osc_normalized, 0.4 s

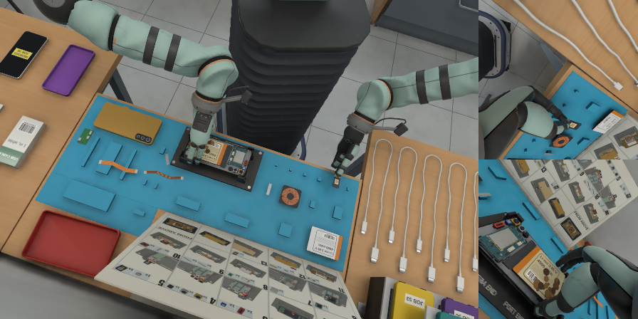R 349 -264 44, -1 -8 -100, 93 -38 2, 64, tips 13 1 105, 18 78 105, 3 77 105. L 431 65 40, 86 -51 -6, 9 4 99, 0, tips 14 -35 104, 15 -44 105, 5 -38 52. Base. Camera 647 -244 724, -36 10 -93, 7 99 8

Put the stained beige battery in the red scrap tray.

[0.003, 0.002, -0.007, 0.000, 0.000, 0.000, -0.48, -0.001, -0.008, 0.000, 0.000, -0.044, 0.000, 0.000, -0.028, 0.000, 0.000, 0.000, 0.000, 0.000, 0.000, 0.000, 1.00, 0.000, 0.000, 0.000, 0.000, 0.000, 0.000, 0.000, 0.000, 0.000, 0.000, 0.000, 0.000]
